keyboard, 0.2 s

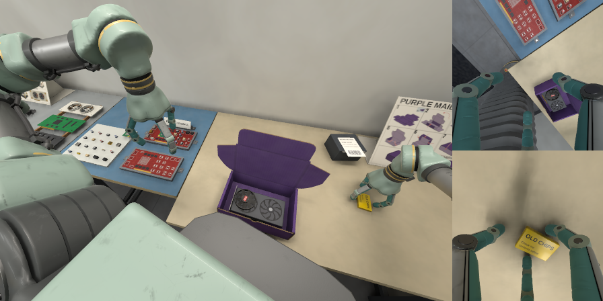R 544 622 299, 0 100 0, -37 0 -93, 75, tips 0 -51 147, 38 20 150, -37 20 150. L -178 333 331, 0 100 0, 32 0 95, 93, tips 0 54 146, 47 -27 147, -47 -27 146. Base. Head 31 49. Camera 640, 0 76 65, 100 0 0

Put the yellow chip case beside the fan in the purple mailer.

R> x5 index -2 -1 0 middle 3 -1 0 L> x1
